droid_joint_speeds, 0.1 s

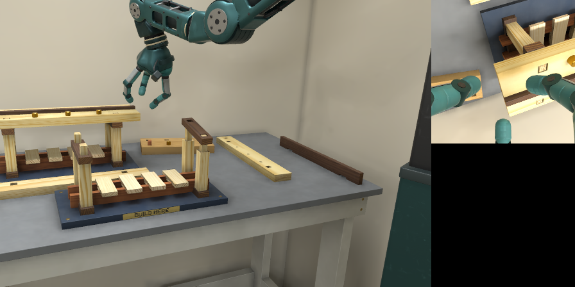R joints -4 48 55 -14 -114 -22, 663 17 213, 44 3 -90, 81 41 41, 55, tips 0 -35 153, 31 18 152, -31 18 152. Torso joints 812. Base. Camera -241 720 425, 64 -72 -28, -74 -67 5

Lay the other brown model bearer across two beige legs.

[-0.20, -0.49, 0.98, -1.11, 0.00, -1.84, 0.63, 0.000, 0.000, 0.000, 0.000, 0.000, 0.000, 0.000, 0.000, 0.000, 0.000, 0.000, 0.000, 0.00]
